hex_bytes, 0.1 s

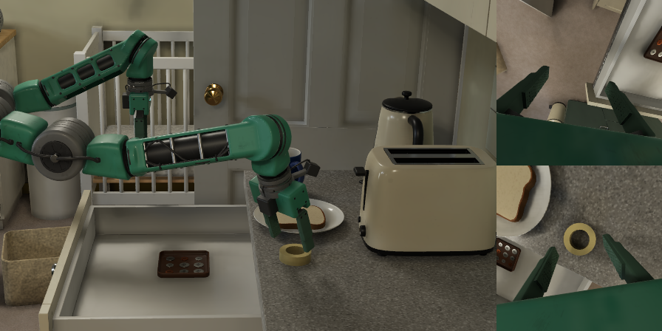R 97 685 1493, 25 94 23, 69 0 -73, 80. L -266 671 2049, 0 100 0, 5 0 -100, 104. Base. Camera 884, 1 34 94, 100 -2 0

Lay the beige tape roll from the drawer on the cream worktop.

7F480174D8008008003A7800800800800800800000800800800
